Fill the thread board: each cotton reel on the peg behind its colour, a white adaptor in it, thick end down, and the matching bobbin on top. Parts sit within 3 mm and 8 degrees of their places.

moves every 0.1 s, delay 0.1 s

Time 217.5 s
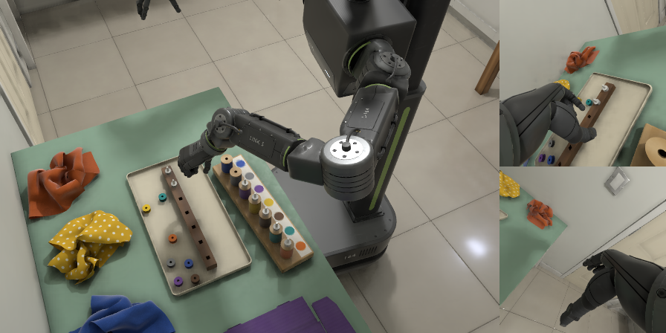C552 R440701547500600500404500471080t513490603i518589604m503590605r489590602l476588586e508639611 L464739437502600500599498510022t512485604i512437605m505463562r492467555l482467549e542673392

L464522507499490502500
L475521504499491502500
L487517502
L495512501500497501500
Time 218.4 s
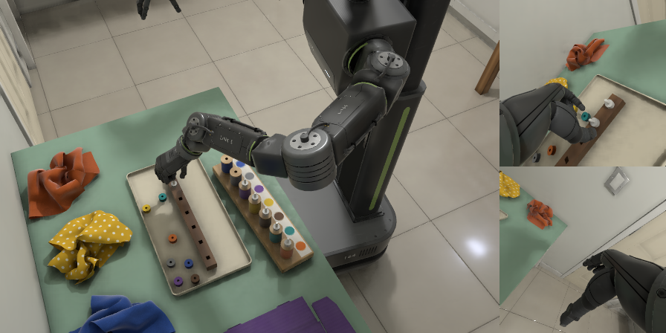C552 R440701547500600500404500471080t513490603i518589604m503590605r489590602l476588586e508639611 L453748439500600500598500521022t512485604i512437605m505463562r492467555l482467550e531678398

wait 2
L500508499t500495500i500504500
L500516499
L500519500t500495500i500504500
L501515500t500496500i500504500
L501508500t500496500i500504500
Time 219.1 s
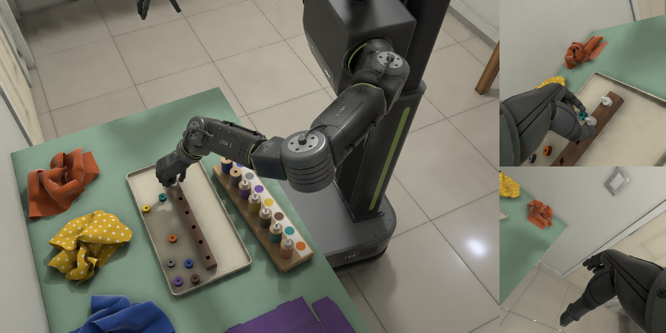C552 R440701547500600500404500471080t513490603i518589604m503590605r489590602l476588586e508639611 L453753439500600500598500521015t512480605i513441605m505463562r492467555l482467550e530681399

Lt500496500i500504500
Lt500496500i500504500
L501500500t500496500i500504500
Lt500495500i500504500
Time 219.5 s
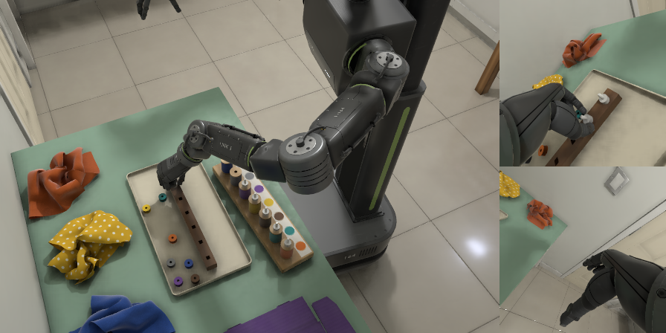C552 R440701547500600500404500471080t513490603i518589604m503590605r489590602l476588586e508639611 L453754439500600500598500521008t512475605i513445605m505463562r492467555l482467550e530681399

Lt500495500i500504500
L501498500t500501500i500504501
L501495500t500496499i500502500
L501492500t501490497i501507497m500500499r500499499l501500499
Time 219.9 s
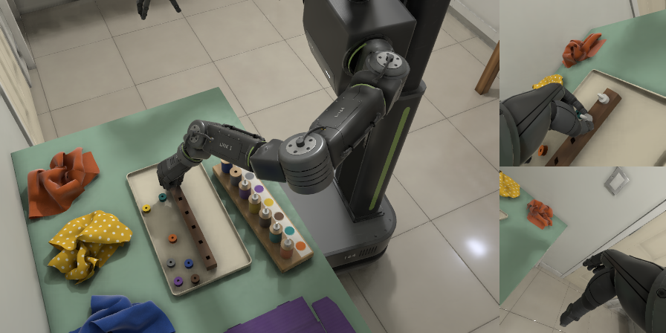C552 R440701547500600500404500471080t513490603i518589604m503590605r489590602l476588586e508639611 L453754439500600500598500521006t512474605i513448606m505463562r492467555l482467550e530681399

L501488500t502484495i502512495m500500497r500500497l501500498e499491501
L501485500t502484494i503514494
L501483500m500500497l501500498
L503481500500503500500i502514495m500500497r500500498l500500498
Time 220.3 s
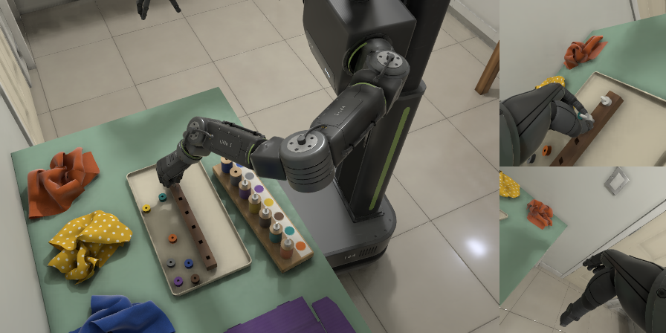C552 R440701547500600500404500471080t513490603i518589604m503590605r489590602l476588586e508638611 L453750439500600500598500521003t513472604i514448605m506463560r492467553l483467548e531678398

L506478500500507500500t501486495r500500498l500500498
L518477501500511500500m500500497r500500498l500500498
L532478501500512500500
L545478502500513500500t502486496m500500497r500500498l500500498
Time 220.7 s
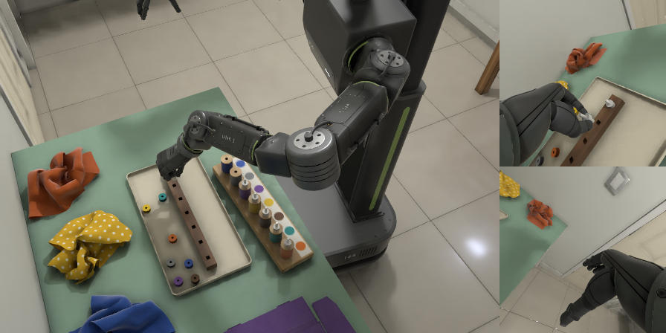C552 R440701547500600500404500471080t513490603i518589604m503590605r489590602l476588586e508638611 L456743439500600500599500513003t512471604i513448605m506463557r492467551l482467546e536675395

L554478502500513500500e544490479
L559480503500513499500e550492478
L561482503501513499500m500499498r499499498l500499498e551496482
L557486504501513499500
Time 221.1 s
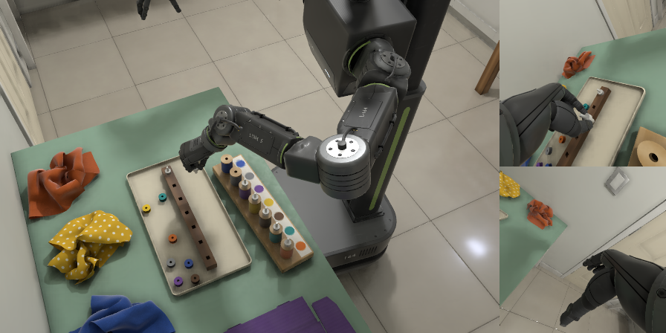C552 R440701547500600500404500471080t513490603i518589604m503590605r489590602l476588586e508639611 L476735440499600499600501496003t512472604i513448605m506463554r492467549l482467544e553672388

L551491503501513499500
L541498503500513499500
L530504502500512499500r500499500l500499499
L518507502
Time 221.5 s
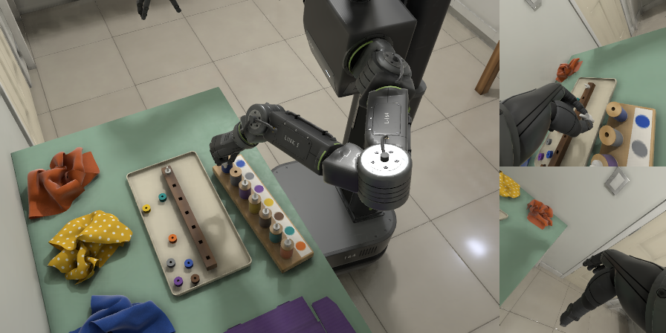C552 R440701547500600500404500471080t513490603i518589604m503590605r489590602l476588586e508639611 L490733441499600500599501483004t512472604i513448605m506462553r491466548l482466543e567674384

L509507501
L503505500
L501502500r500499499
hold
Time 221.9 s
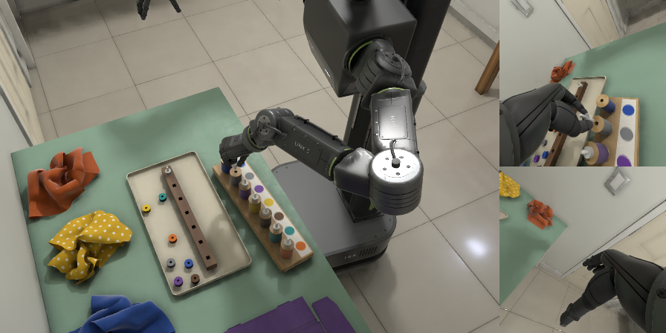C552 R440701547500600500404500471080t513490603i518589604m503590605r489590602l476588586e508639611 L493735441500600500598500478004t512472604i513448605m506462553r492465547l482465542e568676384

hold
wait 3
L501501500
L502503500
L503505500
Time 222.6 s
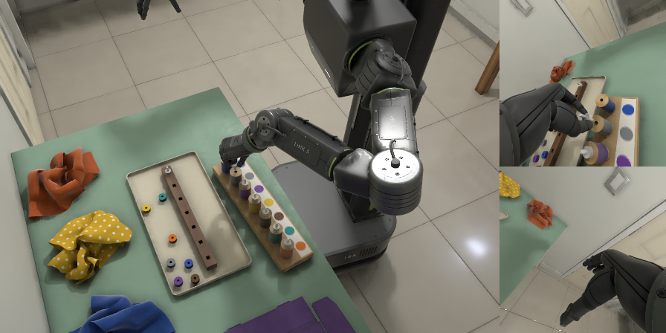C552 R440701547500600500404500471080t513490603i518589604m503590605r489590602l476588586e508639611 L493736441500600500598500478004t512472604i513448605m506462553r492464547l482465542e568676384

L503505500
L502505500
L501504500
L501504500
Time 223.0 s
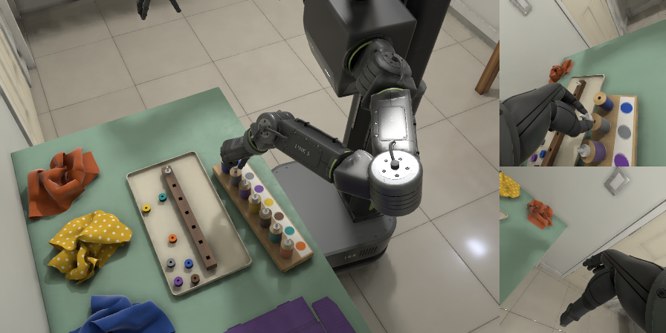C552 R440701547500600500404500471080t513490603i518589604m503590605r489590602l476588586e508639611 L494738441500600500598500478004t512472604i513448605m506462553r492464547l482465542e569677384

L501505500
L501506500
L501506501
L501507501
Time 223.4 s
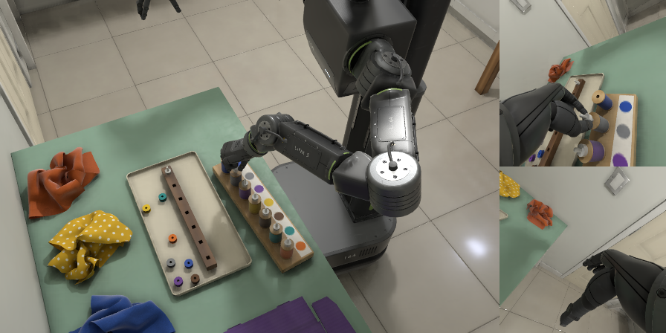C552 R440701547500600500404500471080t513490603i518589604m503590605r489590602l476588586e508639611 L494740441500600500598500478004t512472604i513448605m506462553r492464547l482465542e568677384

L501506501
L500505500
L501502500
hold
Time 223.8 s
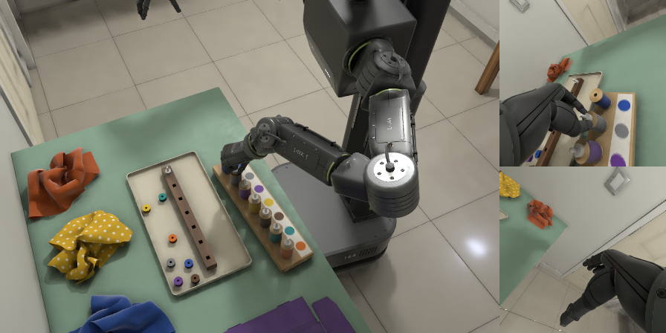C552 R440701547500600500404500471080t513490603i518589604m503590605r489590602l476588586e508639611 L493741441500600500598500478004t512471604i513448605m506462553r492464547l482465542e568678384

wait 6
L501500500500499500500t502490497i502510497
L500500500500498500500t501497499i501503499
L500500500500497500500t500501500i500499500
L501500500500497500500t500501500
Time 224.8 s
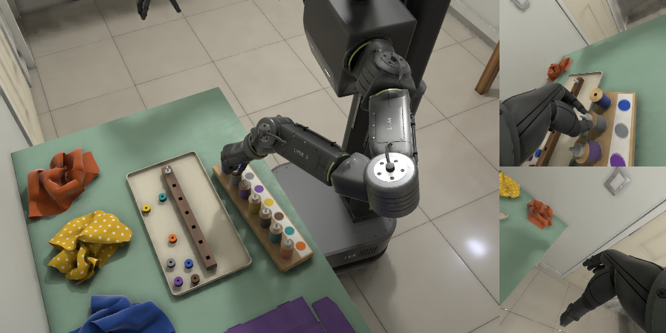C552 R440701547500600500404500471080t513490603i518589604m503590605r489590602l476588586e508639611 L493741441500600500598500480005t513472605i513448605m506462553r492464547l482465542e567678384

L501500501500497500500t500502500i500498500
L501498500500496500500t500502500i500497500
L501493500t500508500i500493500m500500502r500500501l500500501
L500486500t500510500i499488500m500501505r500501503l500502504
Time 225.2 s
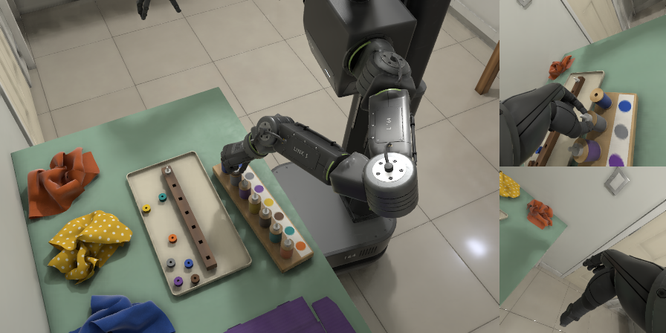C552 R440701547500600500404500471080t513490603i518589604m503590605r489590602l476588586e508639611 L494741441500600500599500484008t512475605i513445605m506462553r492464547l482465542e567678384

L496476501500496500500i499492500m500502506r500502506l500501503
L489471503500493500500m500501506l501502505
L472476507500491500500m500500505r500500503
L454488510500490500500i500501500r500499503l500500503
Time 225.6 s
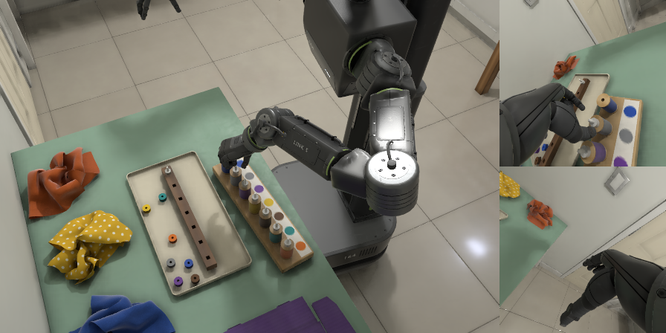C552 R440701547500600500404500471080t513490603i518589604m503590605r489590602l476588586e508639611 L491734441500600500599500489021t512484605i512436605m506464559r492466552l482467547e564675384

L441501512500489500500r500500502l500500501e437488520
L437510512499489501500l500500502e435494525
L437517512499489501500r500500501e438501528
L439521512500489501500r500500501e442508531
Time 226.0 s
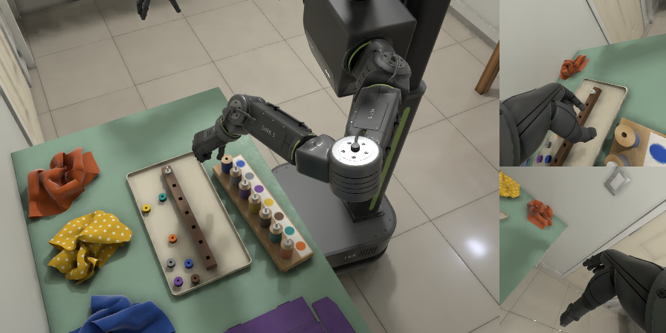C552 R439701547500600500404500471080t513490603i518589604m503590605r489590602l476588586e508638611 L472734445501600500600499502022t512484605i512437605m506463562r492466554l482467549e542672392

L445523511500489501500e450510531
L453524510500489502500
L464523507500490502500
L475521504500491502500
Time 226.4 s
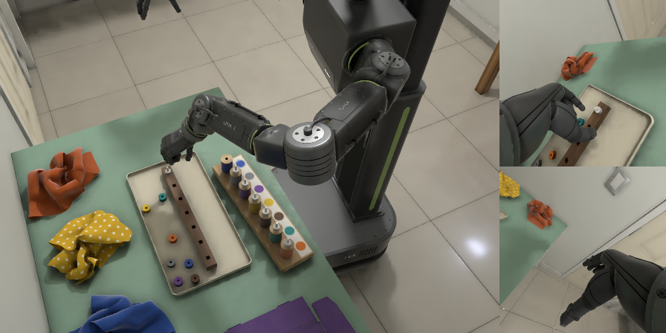C552 R440701547500600500404500471080t513490603i518589604m503590605r489590602l476588586e508639611 L453742448501600500599499515022t512484605i512437605m506463562r492466555l482467550e527676402

L487516502
L495511501499497501500
hold
hold
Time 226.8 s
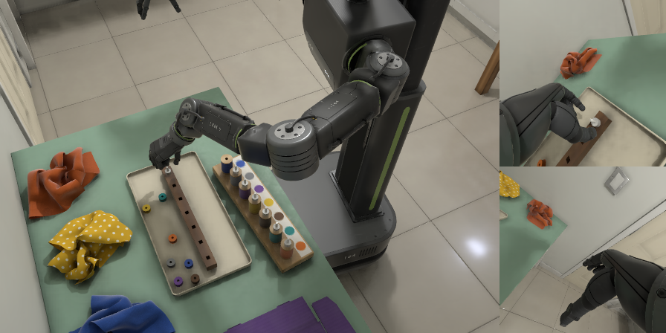C552 R440701547500600500404500471080t513490603i518589604m503590605r489590602l476588586e508639611 L448747449500600500598500521022t512484605i512437605m506463562r492466555l482467550e523679405

L501501499
hold
hold
hold
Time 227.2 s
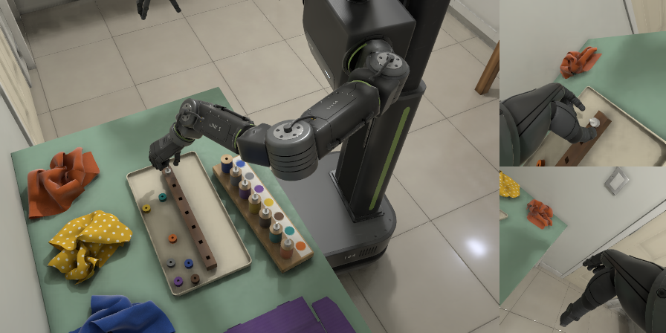C552 R440701547500600500404500471080t513490603i518589604m503590605r489590602l476588586e508639611 L448748449500600500598500521022t512484605i512437605m506463562r492466555l482467550e523679405

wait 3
L501508500t500494500i500504500
L500515500
L500518500i500505500
L500514499t500495500i500504500
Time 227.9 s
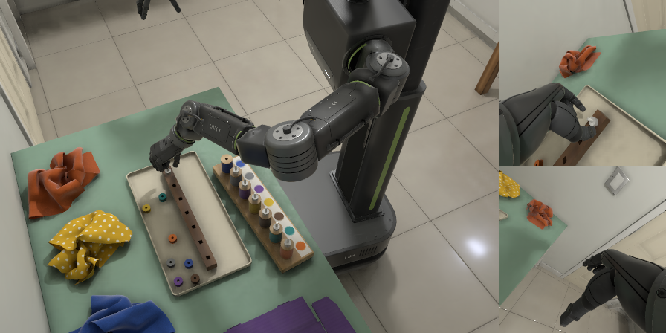C552 R440701547500600500404500471080t513490603i518589604m503590605r489590602l476588586e508639611 L448751449500600500598500521015t512480605i512440605m506463562r492466555l482467550e523681405

L501509500t500495500i500505500
Li500505500
Lt500496500i500505500
Lt500495500i500505500
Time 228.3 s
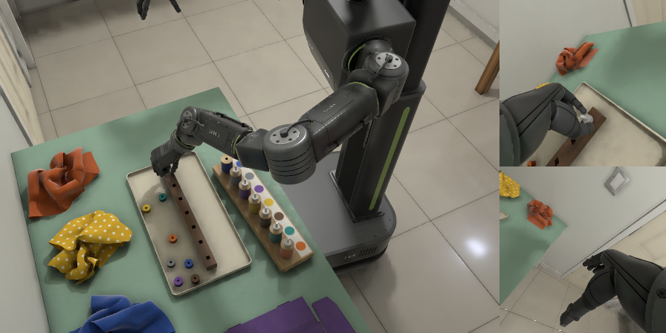C552 R440701547500600500404500471080t513490603i518589604m503590605r489590602l476588586e508639611 L448754449500600500598500521008t512475605i513446605m506463562r492466555l482467550e522683405

Lt500499500i500505500
L501499499t500499500i500502500
L501497499t501493498i501506498
L501495499t502486496i502510496m500500497r500500497l500500498
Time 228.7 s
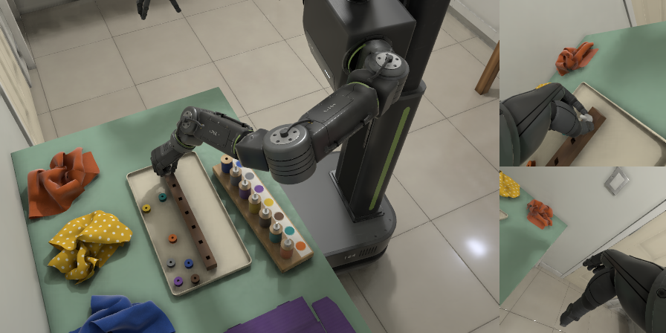C552 R440701547500600500404500471080t513490603i518589604m503590605r489590602l476588586e508639611 L448754449500600500598500521006t512475605i513448606m506463562r492466555l482467550e523683405

L501492500t502483494i503514495l501500498
L501489500i502513495
L501485500i502514495m500500497r500500498l501499498e500491500
L501483500r500500498e502487499
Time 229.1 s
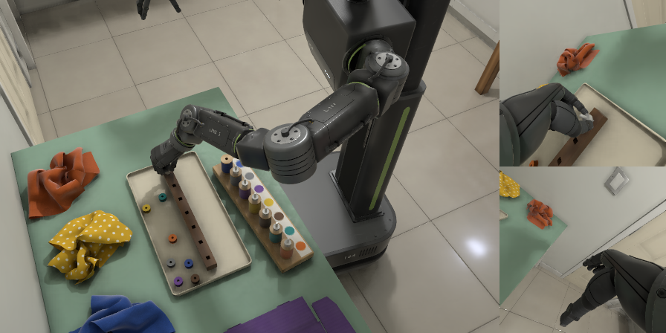C552 R440701547500600500404500471080t513490603i518589604m503590605r489590602l476588586e508639611 L448751449500600500598500521003t513472604i514449605m506463559r492466553l483467548e523681405

L503480500m500500497r500500498l500500498
L506479500
L518477501m500500498r500500498l500500498
L531478501
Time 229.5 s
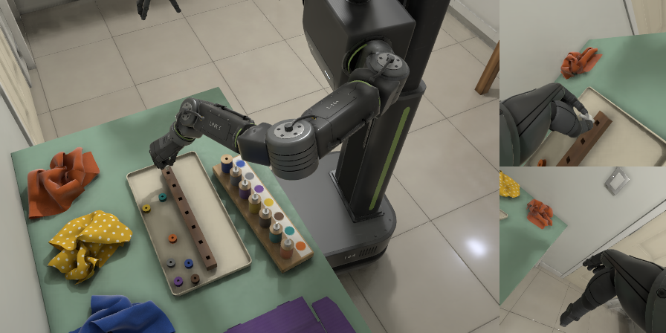C552 R440701547500600500404500471080t513490603i518589604m503590605r489590602l476588586e508640611 L449745449500600500598500521003t513472604i514449605m506463556r492466551l482467546e525676404

L544478502m500500498r500500498l500499498
L553478502e528488479
L558480503e530489479
L559482503i502515494m500499498r500499499l500499499e531489480
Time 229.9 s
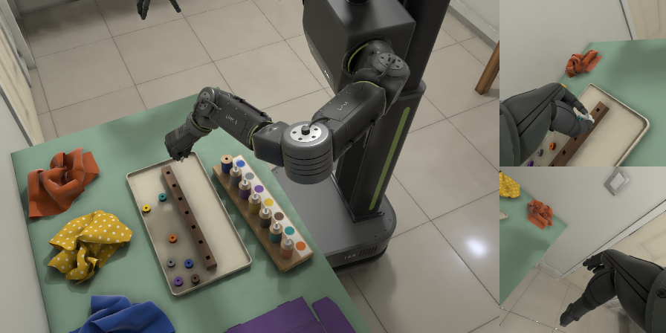C552 R440701547500600500404500471080t513490603i518589604m503590605r489590602l476588586e508639611 L463737450499600500598501521003t513472604i514449605m506463554r492466549l482466544e534672397

L556487503e528493484
L550491502e525496487
L539498502
L529504501r499499499
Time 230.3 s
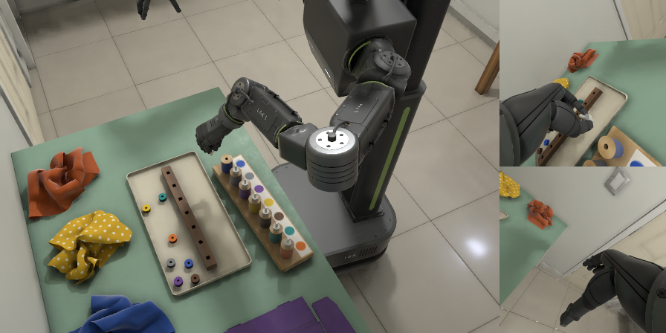C552 R440701547500600500404500471080t513490603i518589604m503590605r489590602l476588586e508639611 L481733451499600500598501521004t513472604i513449605m506462552r492465548l482465543e543671392

L517507501
L509507500
hold
L502502500
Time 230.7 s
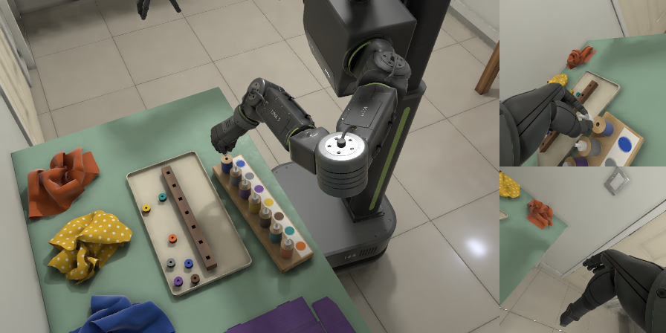C552 R440701547500600500404500471080t513490603i518589604m503590605r489590602l476588586e508639611 L487735451500600500598500521004t513472604i513449605m506462552r491464547l482465543e545672391

hold
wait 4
L501501501
L501503501
L501505501
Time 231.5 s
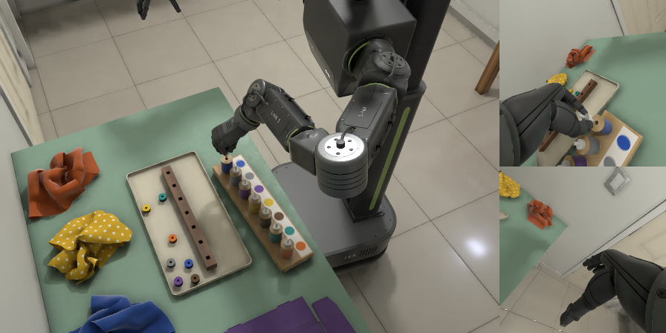C552 R440701547500600500404500471080t513490603i518589604m503590605r489590602l476588586e508639611 L487736451500600500598500521004t513472604i513449605m506462552r491464547l482465543e544673391

L501506500
L502506500
L502505500
L501504500
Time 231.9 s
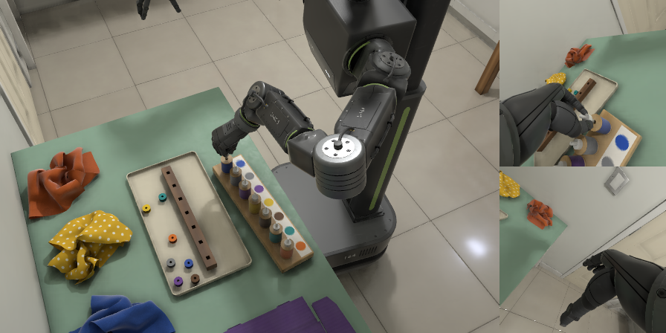C552 R440701547500600500404500471080t513490603i518589604m503590605r489590602l476588586e508639611 L487738451500600500598500521004t513472604i513449605m506462552r491464547l482465543e544674391

L501504500
L501505500
L501506500
L501507500
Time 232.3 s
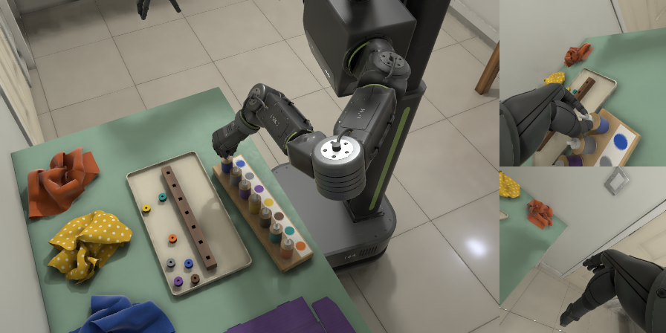C552 R440701547500600500404500471080t513490603i518589604m503590605r489590602l476588586e508639611 L487739451500600500598500521004t513472604i513449605m506462552r491464547l482465543e544675391

L501507500
L501505500
hold
hold
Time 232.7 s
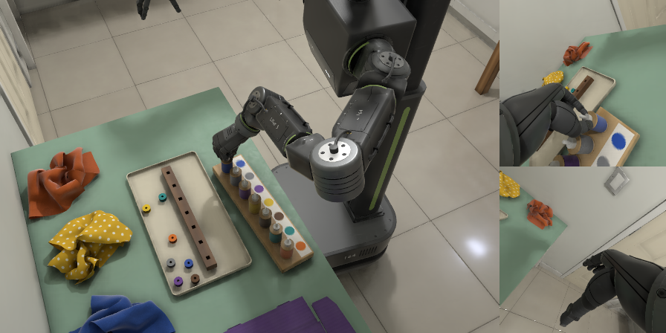C552 R440701547500600500404500471080t513490603i518589604m503590605r489590602l476588586e508639611 L487742451500600500598500521004t513472604i513449605m506462552r491464547l482465543e543676391

L501500500500498500500t502487496i502512496
L501501500500497500500t501495499i501505499
L501501500500497500500t500501500i500499500
L501501500500497500500t500501500
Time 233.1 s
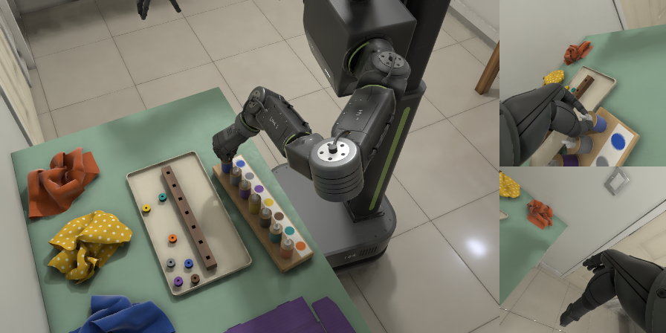C552 R440701547500600500404500471080t513490603i518589604m503590605r489590602l476588586e508639611 L487741451500600500597500523005t513473605i513449605m506462552r491464547l482465543e543676391

L501501500500497500500t500501500i500498500e495494503
L500499500500496500500t500502500i500497500e493491505
L501494500t500505499i500494500m500500501e496484503
L500487499t500510499i499488500m500501504r500502502l500501503e500485502
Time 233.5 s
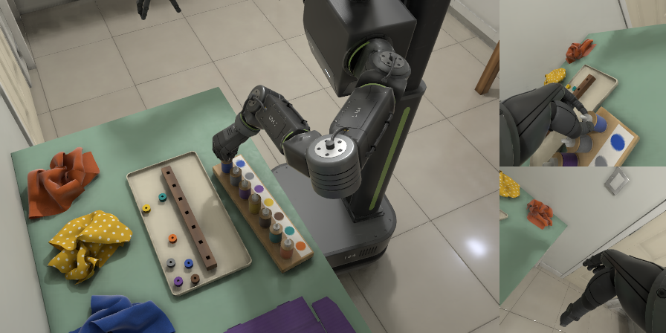C552 R440701547500600500404500471080t513490603i518589604m503590605r489590602l476588586e508639611 L487741451500600500596500527009t513476605i513446605m506462552r491464547l482465543e541674392

L497479494500500500500t500509500i499491500m500501505r500502505e508485498
L492477487500501500500m499500505r500501504l501502505e514489495
L483485472m499500505r500500503e520494492
L474497458500502500500m500500505l500500502e523505489
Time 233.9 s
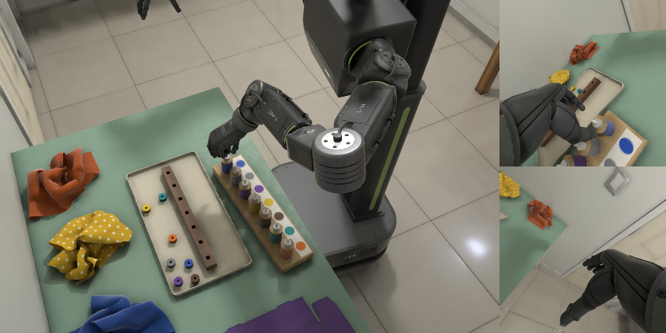C552 R440701547500600500404500471080t513490603i518589604m503590605r489590602l476588586e508639611 L484735447500600500596500527022t512485604i512437605m505463558r491466552l482467548e545670391

L468507448m500501504r500500502l500500501
L466513444m500500502l500500502
L466516443500501501500m500500501r500500502
L466518444500502501500r500500502
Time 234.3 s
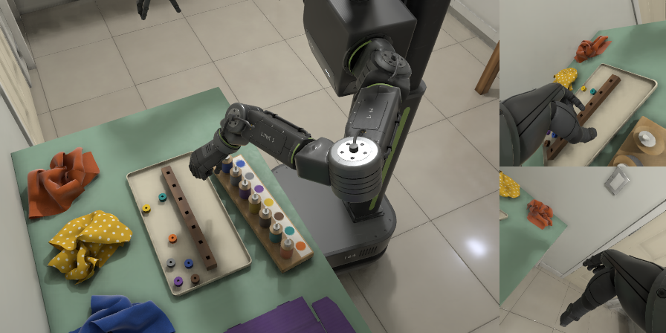C552 R440701547500600500404500471080t513490603i518589604m503590605r489590602l476588586e508638611 L473738429501600500597499525022t512485605i512437605m505463562r491466554l482467550e551673388

L466520445
L467522446499502501500
L470522451e488508504
L474521457499501501500e484505506
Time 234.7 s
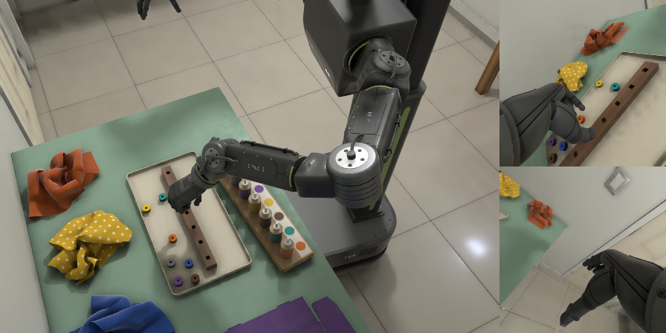C552 R440701547500600500404500471080t513490603i518589604m503590605r489590602l476588586e508638611 L461745411501600500597499523022t512485605i512437605m505463562r491466555l482467550e550676388

L480520467499501501500e487507505
L486519477e487508505
L493515487500501501500
L497511495
